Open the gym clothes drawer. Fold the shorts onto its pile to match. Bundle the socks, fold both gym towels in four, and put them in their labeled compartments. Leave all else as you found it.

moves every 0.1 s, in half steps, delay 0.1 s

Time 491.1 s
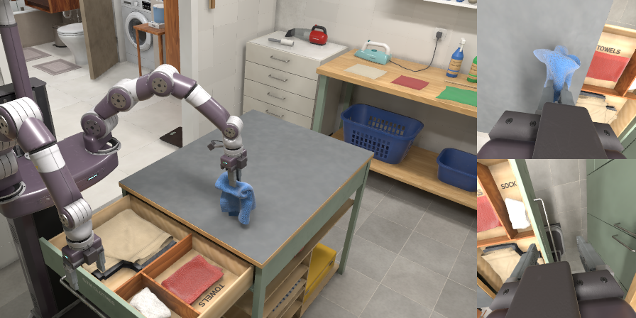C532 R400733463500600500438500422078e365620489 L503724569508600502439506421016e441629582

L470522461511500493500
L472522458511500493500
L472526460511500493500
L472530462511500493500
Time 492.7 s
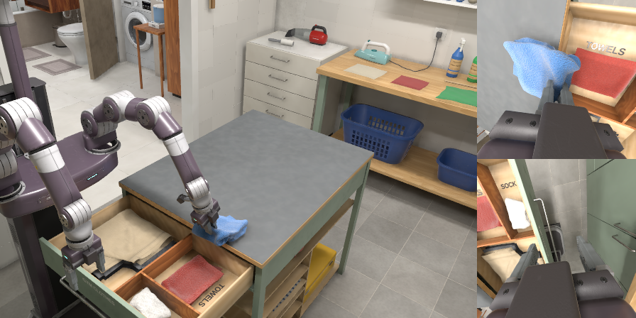C532 R399733463500600500438500422078e365620489 L482753539519595524441531425015e436645553

L484518483
L489512491
L493504495
hold
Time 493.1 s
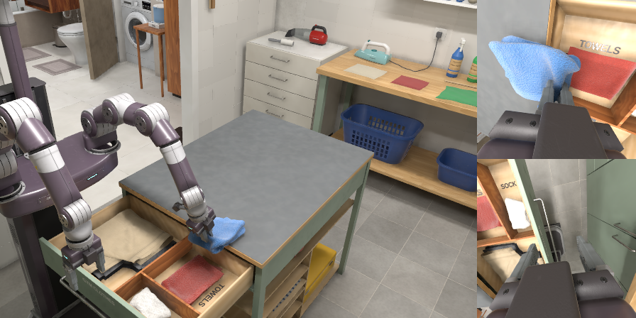C532 R399733463500600500438500422078e365620489 L479758536519595524441531425015e435648549

hold
L500498502502500500500
hold
hold
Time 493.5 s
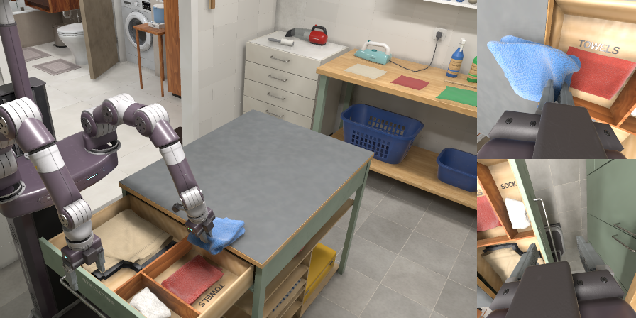C532 R399733463500600500438500422078e365620489 L479758535519595524441531425015e435649549

L498498502
hold
hold
L498498504
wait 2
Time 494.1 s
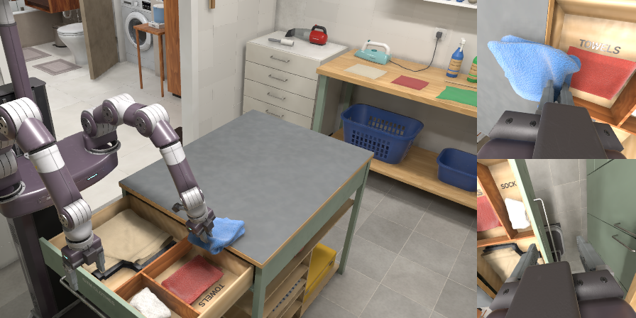C532 R399733463500600500438500422078e365620489 L479758536519595524441531425015e435649549

hold
L493504495
L487510485
L480518478
L478524476
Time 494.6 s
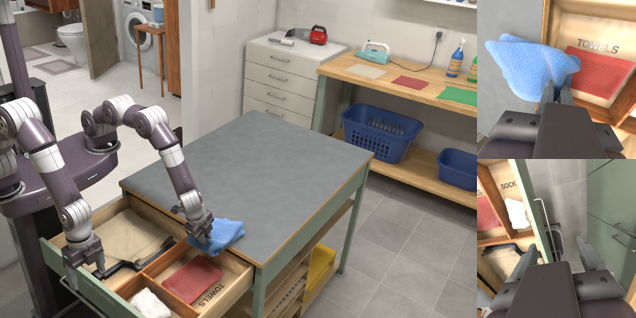C532 R399733463500600500438500422078e365620489 L478760534519595525441531425015e434650548

L477528474
L480528476
L480528478498500500500
L482530480496500500500
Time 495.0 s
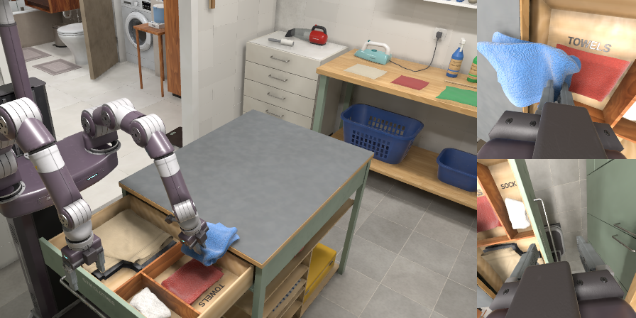C532 R399733463500600500438500422078e365620489 L473766528519595525441531425015e433655544

L482532484496500502500
L484534483496500502500
L485534485496500502500
L487530485496500502500
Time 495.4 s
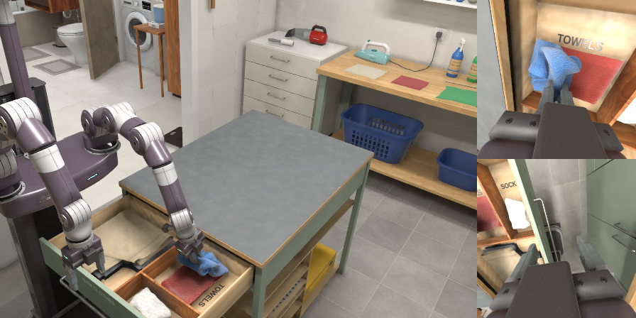C532 R399733463500600500438500422078e365620489 L470774524517596522441528424015e432661541

L487528485494500503500
L487528485494500503500
L487526485494502505500
L485524485494502505500
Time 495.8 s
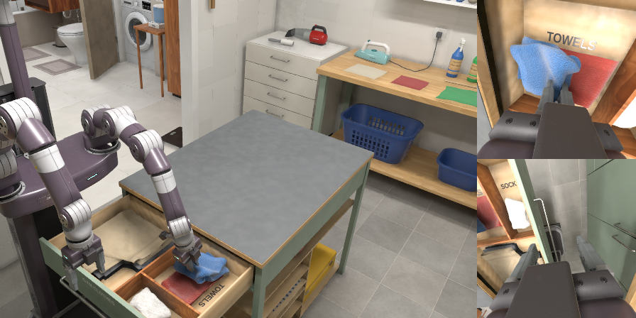C532 R399733463500600500438500422078e365620489 L467780521515597519441525423015e431667540

L485518485494500505500
L484516483492500505500
L484512481492500505500
L482512482493500507500
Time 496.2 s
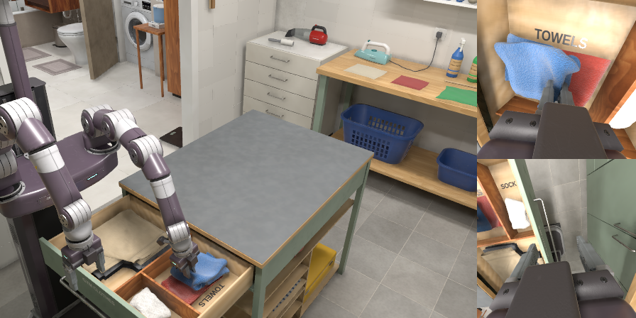C532 R399733463500600500438500422078e365620489 L465784517512598516440520423015e431671538

L482510482491500507500
L482510482491500507500
L482508484492500505500
L484508483492500505500
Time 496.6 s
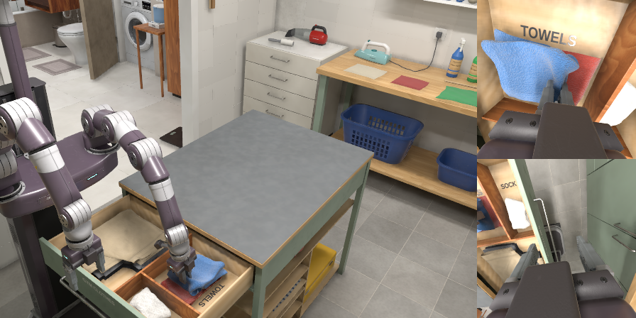C532 R399733463500600500438500422078e365620489 L461787513508599511439514422015e430673538

L487506487492500505500
L491502493494500505500
L496500496
hold
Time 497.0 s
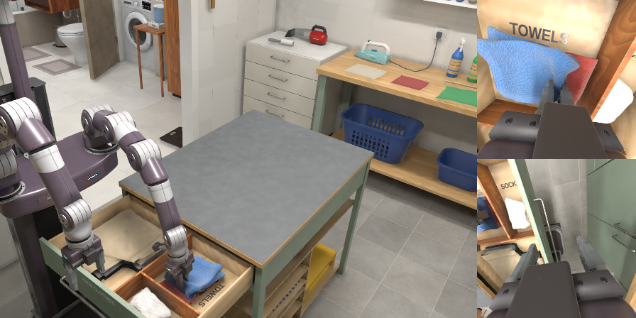C532 R399733463500600500438500422078e365620489 L459788511506600507439510422015e430674537

hold
hold
L496502500494500505516
L494504497491500507528
L491504495491500507500
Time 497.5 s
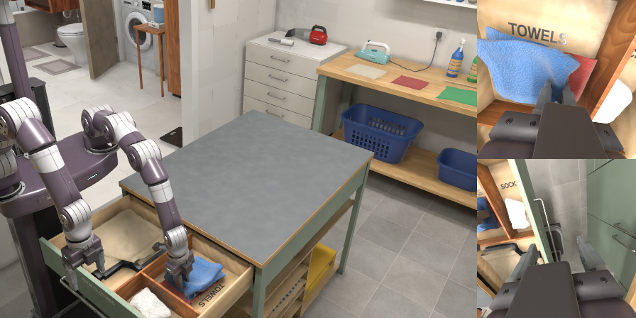C532 R399733463500600500438500422078e365620489 L459788510505600506439508421031e430674537

L491502495493500507512
L493500495494500505500
L495498494496500502503
L496494498
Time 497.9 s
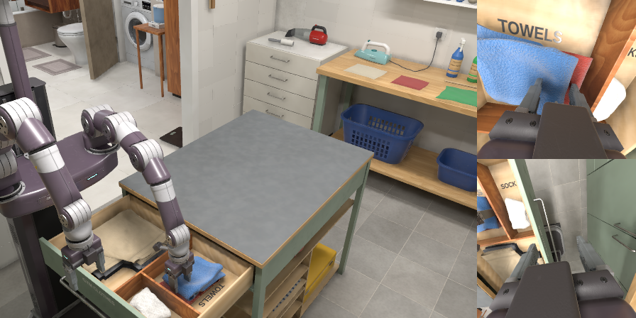C532 R399733463500600500438500422078e365620489 L458789509501600501438501421055e431674538

L498488500
L498478500
L498468500
L498460502
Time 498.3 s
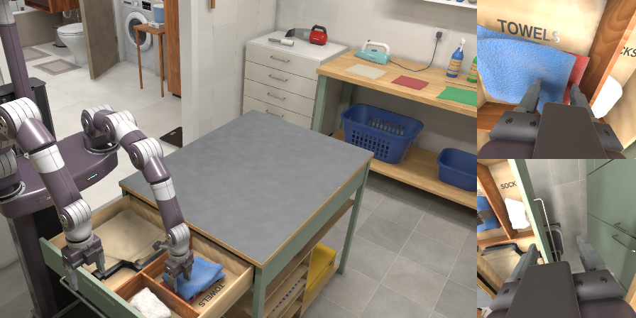C532 R399733463500600500438500422078e365620489 L457787508500600500438500421058e431672538

L500454504500500500503
L505448508500500500503
L511442513
L518436522
